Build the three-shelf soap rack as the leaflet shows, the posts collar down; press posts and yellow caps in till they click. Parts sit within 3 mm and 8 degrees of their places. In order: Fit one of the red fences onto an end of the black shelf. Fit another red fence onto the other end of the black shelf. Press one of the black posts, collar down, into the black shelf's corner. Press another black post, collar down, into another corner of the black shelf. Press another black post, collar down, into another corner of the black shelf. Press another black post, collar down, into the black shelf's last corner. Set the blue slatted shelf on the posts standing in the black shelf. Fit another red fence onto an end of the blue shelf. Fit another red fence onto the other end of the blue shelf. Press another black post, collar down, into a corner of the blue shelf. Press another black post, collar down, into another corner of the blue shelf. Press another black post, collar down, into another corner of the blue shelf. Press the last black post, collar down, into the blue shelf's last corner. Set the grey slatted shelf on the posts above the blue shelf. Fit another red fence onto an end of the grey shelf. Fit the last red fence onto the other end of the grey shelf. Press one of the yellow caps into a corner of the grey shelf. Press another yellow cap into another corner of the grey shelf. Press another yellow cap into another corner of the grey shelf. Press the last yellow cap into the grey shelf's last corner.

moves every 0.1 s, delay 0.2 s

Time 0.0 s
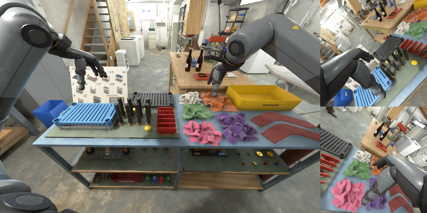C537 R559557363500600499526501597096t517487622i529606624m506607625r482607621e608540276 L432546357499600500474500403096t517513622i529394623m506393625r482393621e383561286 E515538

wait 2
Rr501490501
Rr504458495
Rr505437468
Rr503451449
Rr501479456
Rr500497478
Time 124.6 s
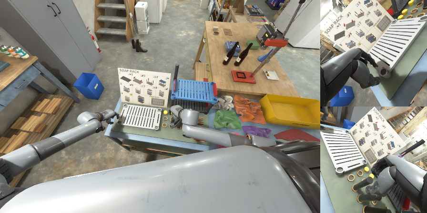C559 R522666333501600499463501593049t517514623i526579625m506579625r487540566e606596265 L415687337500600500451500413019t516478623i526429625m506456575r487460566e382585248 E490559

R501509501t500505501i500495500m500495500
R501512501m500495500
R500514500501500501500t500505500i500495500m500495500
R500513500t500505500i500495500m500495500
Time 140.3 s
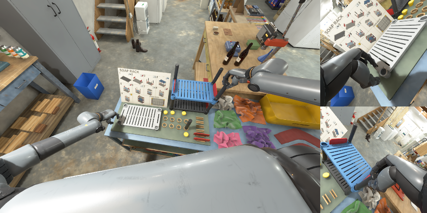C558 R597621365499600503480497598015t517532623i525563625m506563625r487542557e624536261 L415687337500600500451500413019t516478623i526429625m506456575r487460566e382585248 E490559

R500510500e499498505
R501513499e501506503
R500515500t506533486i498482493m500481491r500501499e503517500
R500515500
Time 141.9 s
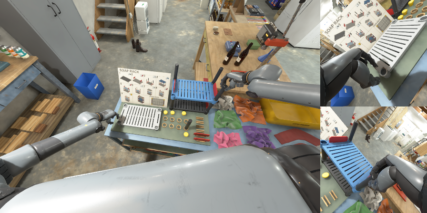C559 R597626365498600503480496598015t516532623i525563624m506563624r486543556e623534263 L415687337500600500451500413019t516478623i526429625m506456575r487460566e382585248 E490559

L500500500
hold
Rt504528489i499486495m500486494
R500502499t501511497i500495498m500494498
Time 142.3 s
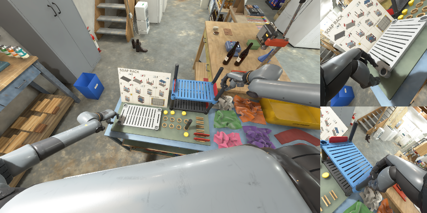C559 R597625365498600503480496598015t516532623i525563624m506564625r486543556e623534263 L415687337500600500451500413019t516478623i526429625m506456575r487460566e382585248 E490559

R499504499t500499500i500501500m500501500
R499503500t500499500i500501500
Rt500499500i500501500m500501500
Rt500499500i500502500m500502500
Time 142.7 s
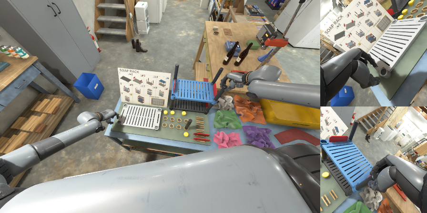C559 R597627365498600504480496598019t516529623i525565625m506565625r486543556e623535264 L415687337500600500451500413019t516478623i526429625m506456575r487460566e382585248 E490559

R500498499t500495500i500505500m500505500r500499501
R501493500t500488499i501510500m500511499r500499505
R500488500t500486500i501513500m500513499r500497506
R498481500t500491500i501509500m500508500r500498507
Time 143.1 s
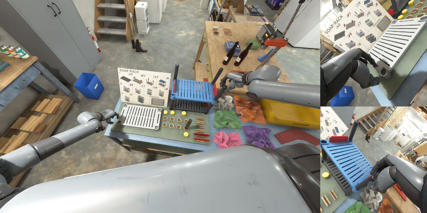C559 R598625365498600504480496598031t516524623i526570625m506571625r487542558e623534264 L415687337500600500451500413019t516478623i526429625m506456575r487460566e382585248 E490559

R498476498r500499505
R492486496500498500500r500500504e502503492
R483501494499496499500
R472514492499494499500
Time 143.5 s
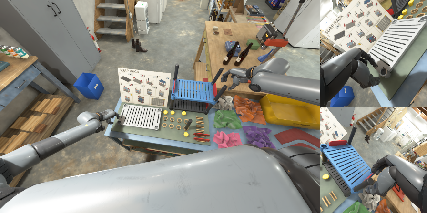C558 R595618364498600504479496598048t516515623i526579625m506579625r487540565e624535259 L415687337500600500451500413019t516478623i526429625m506456575r487460566e382585249 E490559

R465523490499493500500
R469522489500493500500e494490518
R479517489500495500500e500504506
R484514489500496501500e505518497
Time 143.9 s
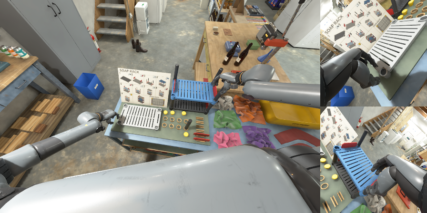C559 R583626360499600502469498595048t516515623i526579625m506579625r487540566e622531265 L415688337500600500451500413019t516478623i526429625m506456575r487460566e382585248 E490559

R485513490500496501500e506524495
R484514490499496500500e505525496
R478520486499494500500
R469528479500492500500
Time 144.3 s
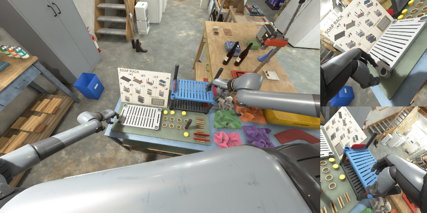C558 R576632356499600501464498593048t516515623i526579625m506579625r487540566e624540265 L415687337500600500451500413019t516478623i526429625m506456575r487460566e382585249 E490559

R466532473500491500500
R468533470500491500500
R471533468499491500500
R474534467499491500500
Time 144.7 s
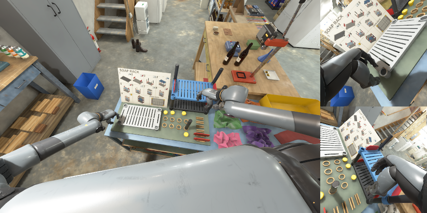C559 R562646344499600501452499588048t516515623i526579625m506579625r487540566e625558260 L415687337500600500451500413019t516478623i526429625m506456575r487460566e382585248 E490559

R477533469500492500500
R482530473499493500500
R489522483499496500500
R495515493
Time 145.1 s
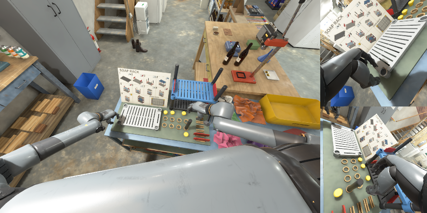C558 R552660331500600499441500581048t516515623i526579625m506579625r487540566e622572254 L415687337500600500451500413019t516478623i526429625m506456575r487460566e382585248 E490559

R499509498
R500505499
hold
hold
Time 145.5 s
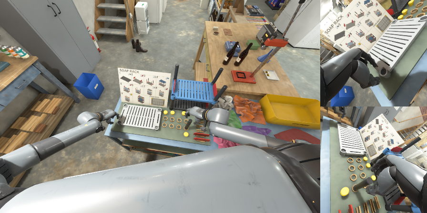C559 R551665329500600499440501580048t516515623i526579625m506579625r487540566e621576253 L415687337500600500451500413019t516478623i526429625m506456575r487460566e382585248 E490559

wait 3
R501500501
hold
R501500500
hold
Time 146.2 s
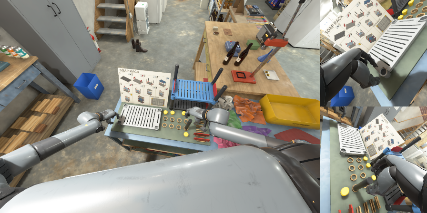C559 R551665329500600499440501580048t516515623i526579625m506579625r487540566e621576253 L415687337500600500451500413019t516478623i526429625m506456575r487460566e382585248 E490559

hold
R500504500t501502500i500498500m500498500
R500509500500499499500t501505500i500495500m500495500
R500512500m500495500
R500513500t500504500i500495500m500495500
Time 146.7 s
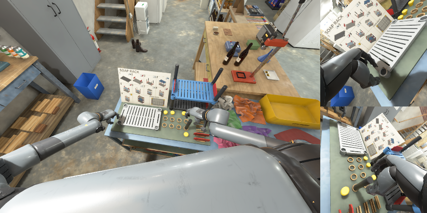C558 R551667329500600499440501580044t517516623i526577625m506577625r487540566e620577253 L415687337500600500451500413019t516478623i526429625m506456575r487460566e382585249 E490559

R500512499t500504500i500495500m500495500
R500510499i500495500m500495500
R500506500t500503500i500495500m500495500
R500503500t500504500i500495500m500495500
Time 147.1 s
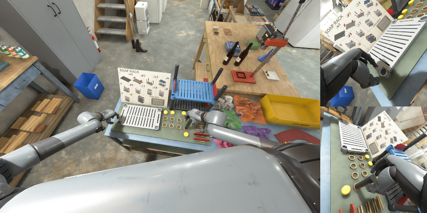C559 R551672329500600499440501580033t517521623i526571625m506570625r487540566e619581252 L415687337500600500451500413019t516478623i526429625m506456575r487460566e382585248 E490559

Ri499495500m500495500
Rt500504500i499495500m500495500
Rt500504500i499495500m500495500
Rt500504500i499494500m500495500
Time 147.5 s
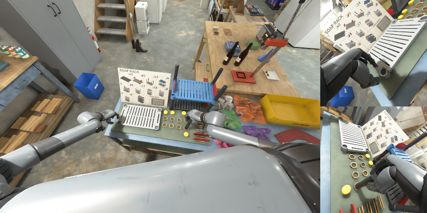C559 R551673329500600499440501580023t517525623i525564625m506564625r487540566e618581252 L415687337500600500451500413019t516478623i526429625m506456575r487460566e382585248 E490559

R500499500t499500500i500498500m500499500
R500495500t501513496i500494497m500494497r500500499
R500489500t503527491i499488495m500489494r500500497
R500478501t505536485i499483493m500484492
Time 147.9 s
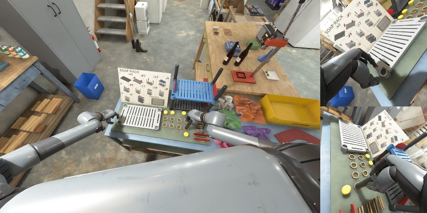C559 R551672329500600499440501580017t517527623i525561624m506561624r487540566e619581252 L415687337500600500451500413019t516478623i526429625m506456575r487460566e382585248 E490559

R499468503501501500500t504534486r500500497
R496461510501503500500i499482493m500483492r500500497
R492458518500504500500r500500497
R488458524500505500500r500500497
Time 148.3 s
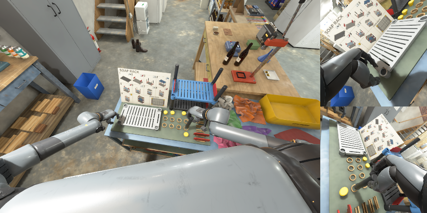C558 R550657332500600500442500582015t517529623i525561624m506561625r487540562e622573254 L415687337500600500451500413019t516478623i526429625m506456575r487460566e382585249 E490559

R486460528500505500500
R484463530500505501500r500501497
R482465532501505501500
R481466533501506500500e491507530
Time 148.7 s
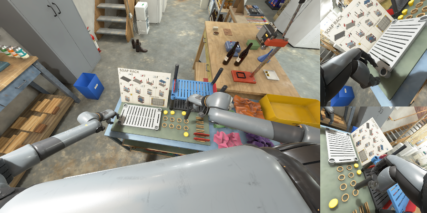C559 R544642343500600500448500585015t516529623i525561624m506561625r487541559e622569263 L415687337500600500451500413019t516478623i526429625m506456575r487460566e382585248 E490559

R480468534501506500500t505533486r500501499
R478472535501505500500
R476474536501505500500
R476475535501505501500
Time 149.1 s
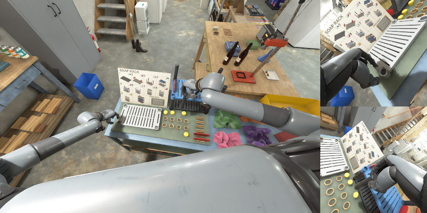C558 R534627360500600501456499590015t517529623i525561624m506561625r487542557e616574277 L415687337500600500451500413019t516478623i526429625m506456575r487460566e382585248 E490559

R478478533501505501500
R482485527501504500500
R486493520501503500500
R492500511
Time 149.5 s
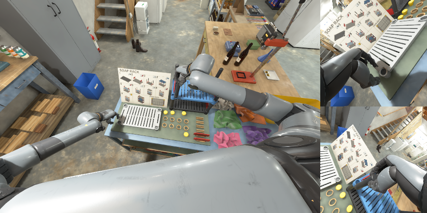C559 R526619372499600502462498592015t517529623i525561624m506561625r487542557e606579291 L415687337500600500451500413019t516478623i526429625m506456575r487460566e382585248 E490559

R498504504
R500505501
R500504500
hold
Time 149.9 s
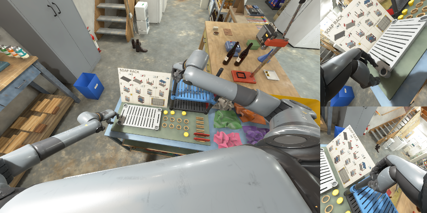C559 R524620375499600502463498593015t517529623i525561624m506561625r487542557e603581294 L415687337500600500451500413019t516478623i526429625m506456575r487460566e382585248 E490559

hold
hold
R499503500499500499500
R499506500
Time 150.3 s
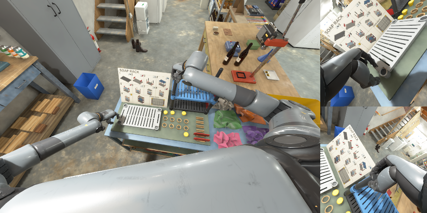C559 R523621375499600502463497593015t517529623i525561624m506561625r487542557e603581294 L415687337500600500451500413019t516478623i526429625m506456575r487460566e382585248 E490559

R499508501499500499500
R499509501499500499500
R499509500
R499510499
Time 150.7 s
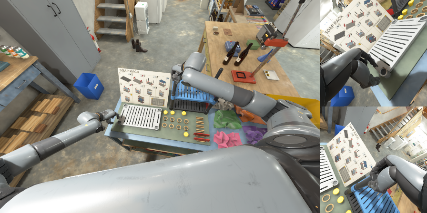C559 R523624376501600501463500593015t517529623i525561624m506561625r487542557e602582295 L415687337500600500451500413019t516478623i526429625m506456575r487460566e382585248 E490559

R500512499
R501514500
R501514499
R501517499
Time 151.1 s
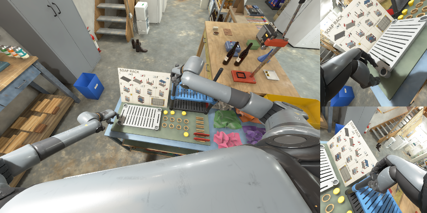C558 R523628376501600502463499593015t517530623i525561624m506561625r487542557e601584295 L415687337500600500451500413019t516478623i526429625m506456575r487460566e382585249 E490559

hold
hold
R500511499
R500506499e502497501
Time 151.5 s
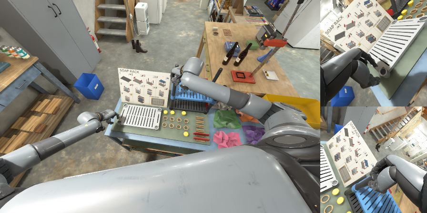C558 R523628377500600502463498593015t516530623i525561624m506561624r487542557e601585295 L415687337500600501451500413019t516478623i526429625m506456575r487460566e382585250 E490559

R500502500e502496501
R500499499
R500497499
R500496499
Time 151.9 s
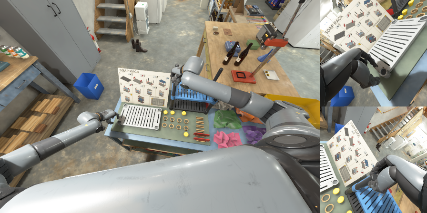C559 R523628376501600501463500593015t517530623i525561624m506561625r487542557e601583294 L415687337500600500451500413019t516478623i526429625m506456575r487460566e382585248 E490559

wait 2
R499497499
hold
R499498499t503525491i499486495m500487494
R499501499t501509498i500495499m500495498 L500504499
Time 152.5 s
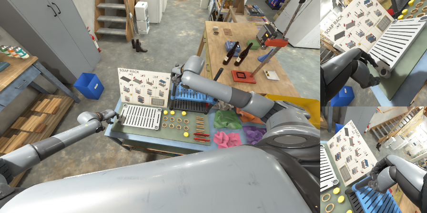C559 R523627375501600500463500593015t516529623i525561624m506561625r487542557e602583294 L415687337500600500451500413019t516478623i526429625m506456575r487460566e382585248 E490559

R499503499t500499500i500501500m500501500 L500508499
R499503499t500499500i500501500m500501500 L500514499
Rt500499500i500502500m500502500 L500519500
R500501499t500499500i500502500m500502500 L500515500
